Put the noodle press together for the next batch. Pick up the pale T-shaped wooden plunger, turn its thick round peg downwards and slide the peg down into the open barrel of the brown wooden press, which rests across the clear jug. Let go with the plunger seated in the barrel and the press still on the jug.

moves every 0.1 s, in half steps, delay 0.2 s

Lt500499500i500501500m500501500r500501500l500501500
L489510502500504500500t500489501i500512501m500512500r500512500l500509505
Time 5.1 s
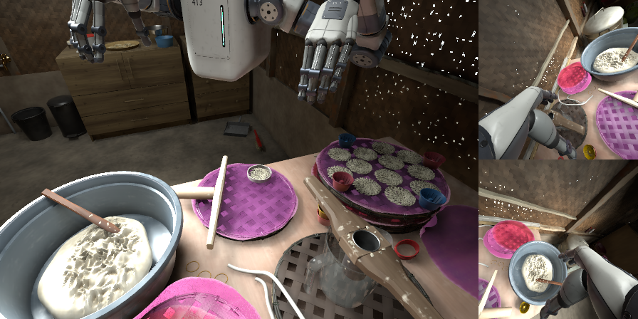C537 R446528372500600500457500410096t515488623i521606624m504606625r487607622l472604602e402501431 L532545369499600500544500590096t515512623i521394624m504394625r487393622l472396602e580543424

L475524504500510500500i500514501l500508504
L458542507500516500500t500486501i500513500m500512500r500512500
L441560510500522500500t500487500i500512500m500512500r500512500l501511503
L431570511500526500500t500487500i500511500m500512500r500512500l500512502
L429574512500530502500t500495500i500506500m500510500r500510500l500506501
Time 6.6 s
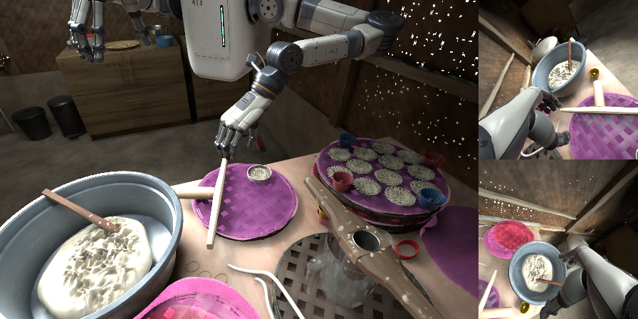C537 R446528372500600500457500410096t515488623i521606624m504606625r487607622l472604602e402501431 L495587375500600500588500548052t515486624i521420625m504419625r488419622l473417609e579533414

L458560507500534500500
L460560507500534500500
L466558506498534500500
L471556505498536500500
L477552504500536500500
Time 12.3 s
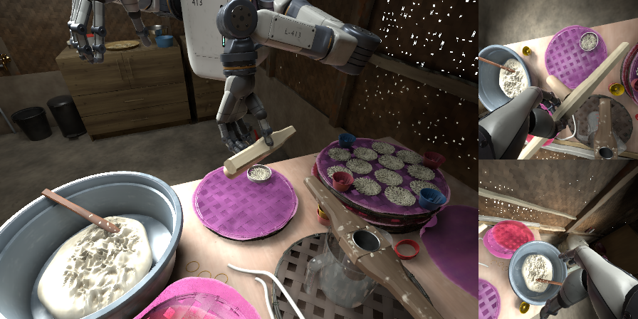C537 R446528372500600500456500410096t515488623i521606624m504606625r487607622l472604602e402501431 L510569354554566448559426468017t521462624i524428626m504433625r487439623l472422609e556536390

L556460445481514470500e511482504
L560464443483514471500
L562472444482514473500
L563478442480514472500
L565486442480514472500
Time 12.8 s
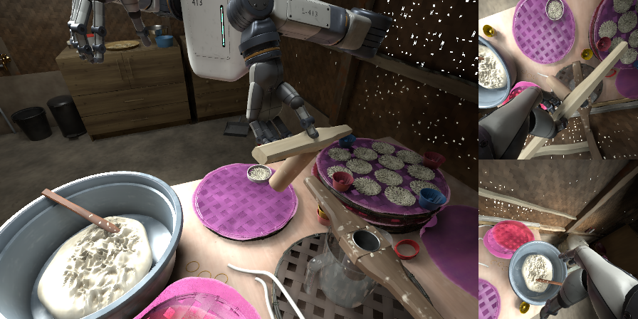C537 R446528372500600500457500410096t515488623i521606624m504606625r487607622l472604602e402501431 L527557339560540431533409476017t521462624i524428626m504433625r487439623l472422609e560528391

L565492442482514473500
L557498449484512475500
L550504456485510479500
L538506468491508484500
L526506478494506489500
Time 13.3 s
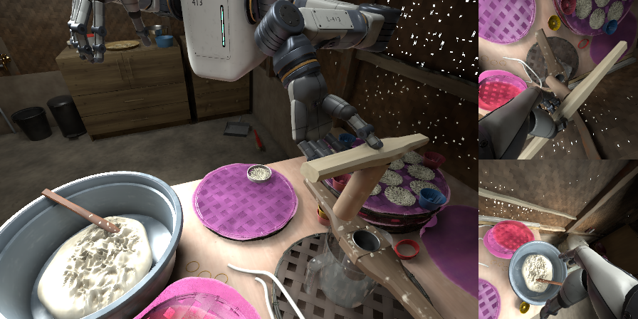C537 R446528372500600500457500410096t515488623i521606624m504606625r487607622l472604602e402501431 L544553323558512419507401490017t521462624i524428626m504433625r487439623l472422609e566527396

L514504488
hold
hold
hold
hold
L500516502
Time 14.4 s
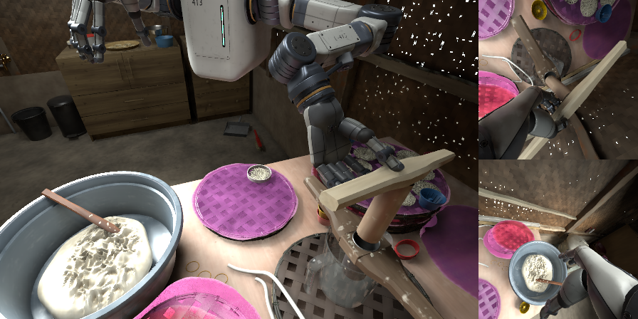C537 R446528372500600500457500410096t515488623i521606624m504606625r487607622l472604602e402501431 L549560319555505417500400494017t521462624i524428626m504433625r487439623l472422609e568528398

L500508502
L500508502
L502508502
L504508503
L500508500503500496500
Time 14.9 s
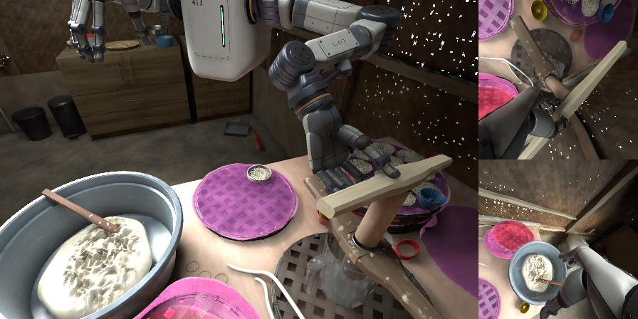C537 R446528372500600500457500410096t515488623i521606624m504606625r487607622l472604602e402501431 L550563319555505417500400494017t521462624i524428626m504433625r487439623l472422609e568529398

L495510495505500493500
L486514489508500487500
L480514488511500484500
L485508491508500489500
hold
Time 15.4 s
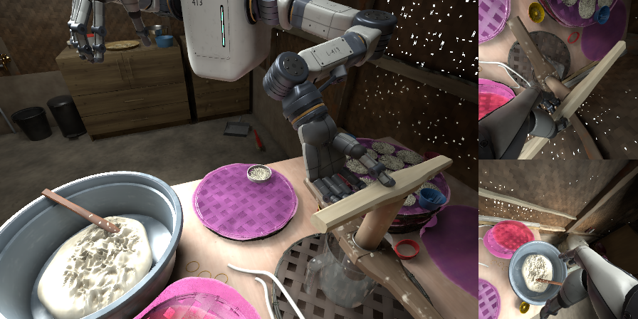C537 R446528372500600500457500410096t515488623i521606624m504606625r487607622l472604602e402501431 L548566318556505417493401489017t521462624i524427626m504433625r487440623l472422609e566530396

hold
hold
L491512494503500492500
L484526489508500487500
L483540491508500487500
L487546494508500489500
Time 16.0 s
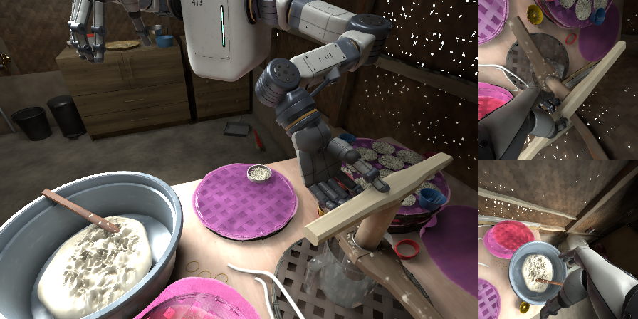C537 R446528372500600500457500410096t515488623i521606624m504606625r487607622l472604602e402501431 L546567316556505417488402486017t521462624i524427626m504433625r487440623l472422609e561533393

L492550497505500493500
L494552497
L498550500
L500542500
L500530500
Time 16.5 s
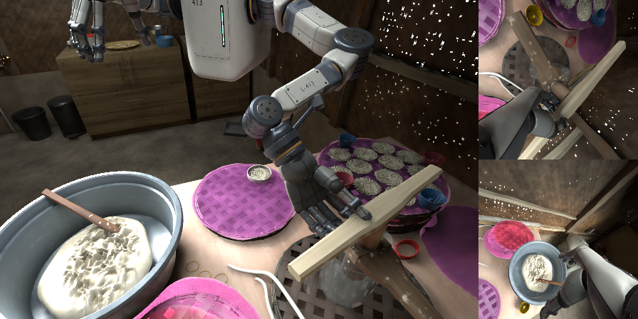C537 R446528372500600500457500410096t515488623i521606624m504606625r487607622l472604602e402501431 L543581314557505418480404480017t521462624i524427626m504433625r487439623l472422609e554540390

L500518502
L498512502
L498506500
L500504500
hold
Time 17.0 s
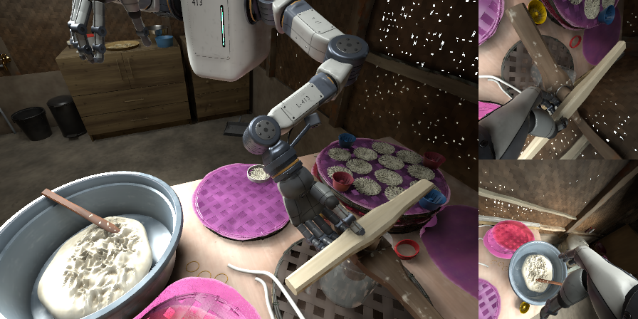C537 R446528372500600500457500410096t515488623i521606624m504606625r487607622l472604602e402501431 L543588315557505418480404480017t521462624i524428626m504433625r487440623l472422609e552542390

hold
L500500500t499482492i499512497m500500501r501505499
L500498500t500499500i500500501m500500501r500500501
L498496500t500502500i500498500m500498500r500498500l500498500
L498494500t500504500i500496500m500496499r500496499l500495500
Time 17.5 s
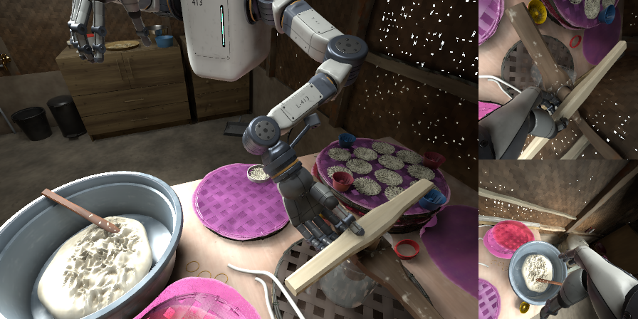C537 R446528372500600500457500410096t515488623i521606624m504606625r487607622l472604602e402501431 L543588315557505418480404480018t521462624i524427626m504432626r487439624l472422609e552542390

L496492501t498517500i500491499m500489499r500488499l500490500
L491494505t496529500i499479498m500481500r500474498l501485498
L482496513t495529500i499474497m500480500r501472498l500486496
L471494526i497487499m500489500r501482498l501494498
L458488546t497508500i497500501m500496500r500494499l500499500
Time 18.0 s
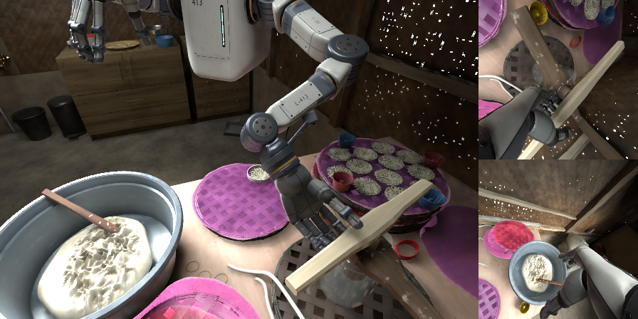C537 R446528372500600500457500410096t515488623i521606624m504606625r487607622l472604602e402501431 L541586315557505418480404480056t519484625i524410625m504417625r487419623l472408608e552541390

L447480560i497505501l500502501
L446462566i499507501r500501500
L450446565i500505500l500502501
L460444554
L473454538
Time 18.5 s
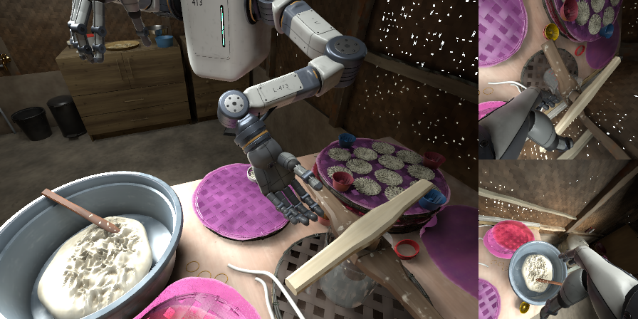C537 R446528372500600500457500410096t515488623i521606624m504606625r487607622l472604602e402501431 L529580330556506417480404480074t515497625i520407626m504409625r487408621l473407608e551542389

L486474520
L497490506
hold
hold
L500500500
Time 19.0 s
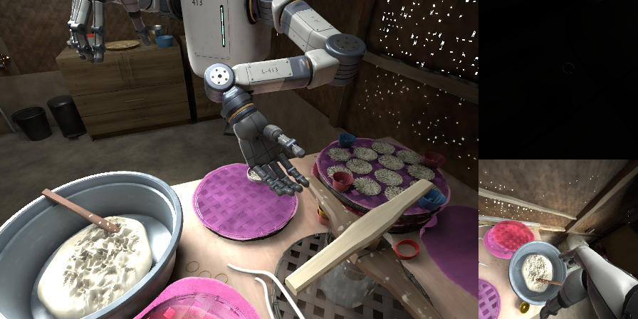C537 R446528372500600500457500410096t515488623i521606624m504606625r487607622l472604602e402501431 L524572337556506418480404480073t515497625i521409626m504409625r488409621l473407608e550541388

hold
hold
hold
hold
hold
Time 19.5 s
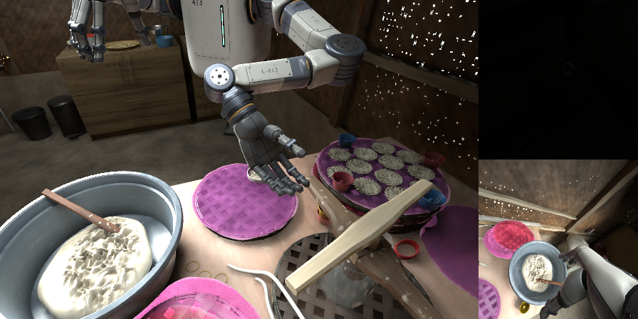C537 R446528372500600500457500410096t515488623i521606624m504606625r487607622l472604602e402501431 L524572337557505418480404480073t515497625i521409626m504409625r488409621l473407608e550541388

hold
hold
hold
hold
hold
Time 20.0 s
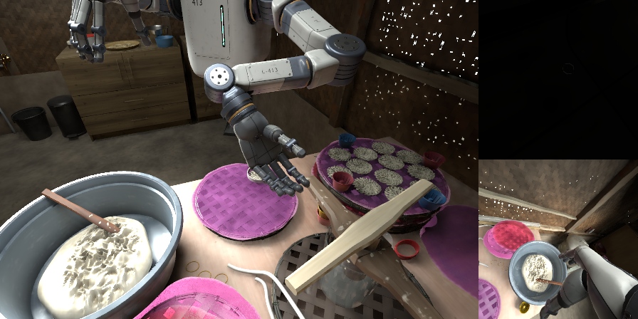C537 R446528372500600500457500410096t515488623i521606624m504606625r487607622l472604602e402501431 L524572337557505418480404480073t515497625i521409626m504409625r488409621l473407608e550541388

done
